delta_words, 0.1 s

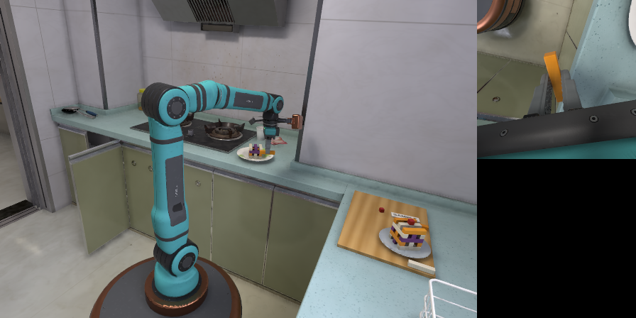R 167 503 1298, 1 100 0, 2 0 100, 15. Base. Camera 1030, 2 39 92, 100 -6 0

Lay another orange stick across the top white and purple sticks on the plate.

R left 44 away 82 tipleft 1 close 2 B500500500
